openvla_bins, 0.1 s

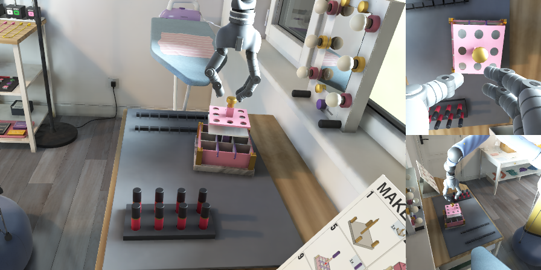R 74 -118 890, -10 86 50, 99 11 0, 31, tips 0 -27 176, 15 26 178, -15 26 178. Base. Camera 1337, 11 -86 -50

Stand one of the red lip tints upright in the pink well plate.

123 142 118 131 117 122 46 128 128 128 128 130 128 128 129 128 128 128 128
